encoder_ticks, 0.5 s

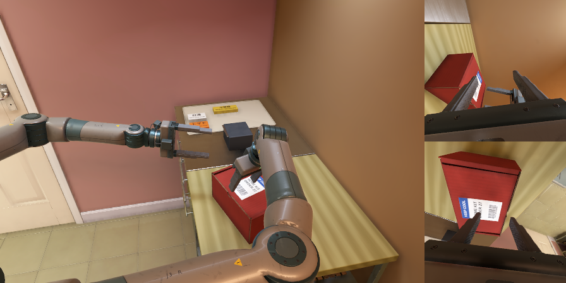R joints 89 47 -86 79 -79 71 -31, 748 -289 1103, 21 37 -91, -88 48 0, 74. L joints 79 23 -91 81 -13 1 7, 806 -111 1162, 50 -85 -12, 12 -7 99, 90. Torso joints 810. Base. Camera 110 -589 1745, 69 45 -56, 54 -84 -2
3061,2586,1074,2947,1149,2861,1694,74,2942,2311,1014,2972,1899,2055,2130,90,810,0,0,2048

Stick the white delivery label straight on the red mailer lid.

3096,2706,1099,3032,1180,2925,1673,90,2940,2311,1015,2970,1901,2057,2127,90,810,0,0,2048
